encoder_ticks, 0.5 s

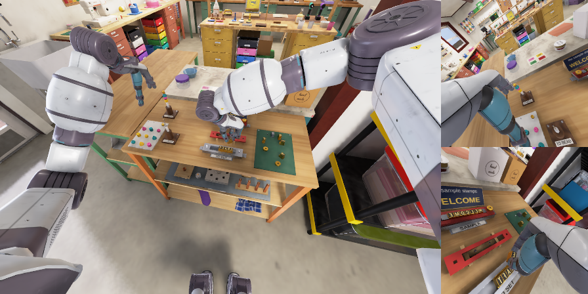R joints 116 15 -120 99 -101 92 -25, 658 -16 926, -3 5 -100, 33 -94 -6, 4, tips 22 40 153, 24 74 155, 9 56 78. L joints 57 38 -10 103 38 -96 16, 763 381 1098, 0 0 -100, -100 0 0, 119, tips 21 13 152, 30 -130 154, 6 -130 154. Torso joints 512. Base. Camera 167 5 1477, 62 4 -79, 6 -100 0
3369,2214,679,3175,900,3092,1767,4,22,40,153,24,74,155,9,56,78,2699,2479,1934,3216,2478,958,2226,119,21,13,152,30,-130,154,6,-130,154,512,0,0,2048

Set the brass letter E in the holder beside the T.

3408,2232,627,3290,664,2869,1416,0,23,53,149,26,61,151,9,55,79,2700,2479,1934,3216,2478,958,2226,119,21,13,152,30,-130,154,6,-130,154,512,0,0,2048
